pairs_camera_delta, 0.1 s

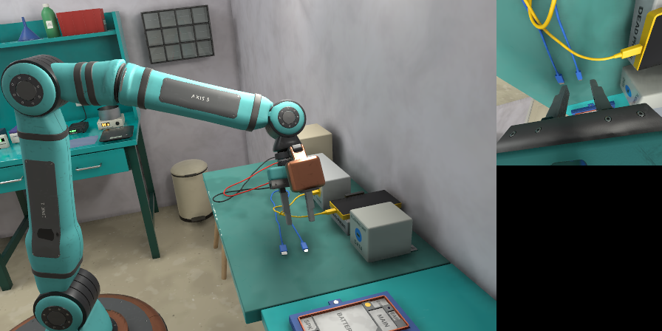R 117 118 903, 15 99 -5, 99 -15 7, 41. Camera 529, -10 -92 -38

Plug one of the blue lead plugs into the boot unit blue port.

position x=+0 y=+1 z=+0 rotation rx=+0.1 ry=+0.3 rz=+0.2
